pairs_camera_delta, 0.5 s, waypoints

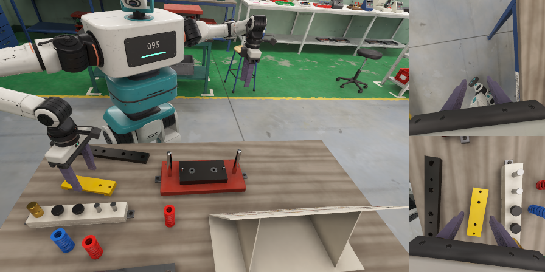R -392 134 698, -7 75 66, -12 65 -75, 76. L 198 -268 1041, -7 75 65, 10 66 -75, 60. Base. Camera 643, 7 -75 -66

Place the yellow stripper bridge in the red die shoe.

R: position x=+0 y=+30 z=+26 rotation rx=-0.1 ry=+0.1 rz=+0.0 | base forward=+0 left=+0 turn_left=+0.0
